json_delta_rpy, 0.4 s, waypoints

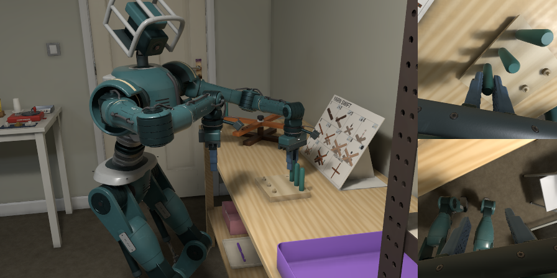R 332 -121 172, 0 1 -100, 33 -95 -1, 58. L 537 153 83, 1 -1 -100, -46 -89 0, 17. Base. Camera 781 -1296 659, -35 89 -31, 93 36 -3

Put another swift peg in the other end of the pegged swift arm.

{"right": {"position": {"x": 0.1, "y": -0.1, "z": 0.0}}, "left": {"position": {"x": -0.4, "y": 5.3, "z": 42.6}, "rotation": {"roll": 0.0, "pitch": 0.0, "yaw": 1.0}, "grip": 0.00}}
